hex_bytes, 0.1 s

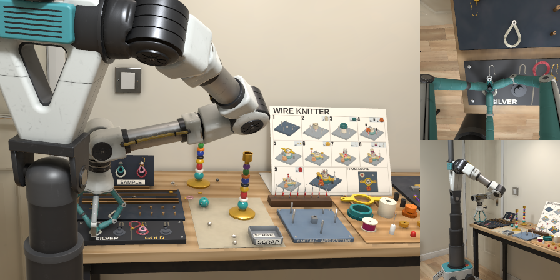R -258 722 1212, -5 100 2, 92 5 -40, 14, tips 0 -13 166, 13 6 167, -12 7 167. Base. Camera 720, 2 33 94, 100 -7 0

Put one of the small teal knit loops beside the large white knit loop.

800800800800800800F0B80080080080980D807800800800800800800
